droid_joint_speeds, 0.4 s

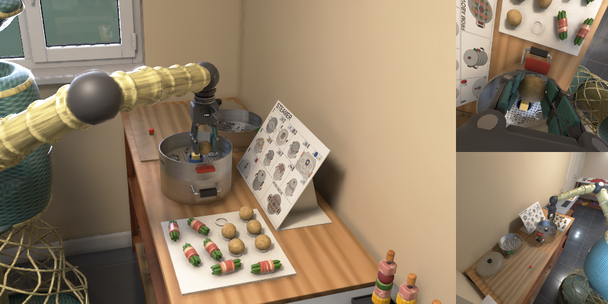R joints 128 34 61 105 -61 -78 -39, 702 -92 212, 0 0 -100, -99 -16 0, 45. Torso joints 578. Base. Camera 598 -1535 927, 11 88 -45, 99 -11 3

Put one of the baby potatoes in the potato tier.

[-0.12, -0.08, -0.06, 0.10, -0.11, 0.20, 0.11, 0.61, 0.001, 0.000, 0.000, 0.000]
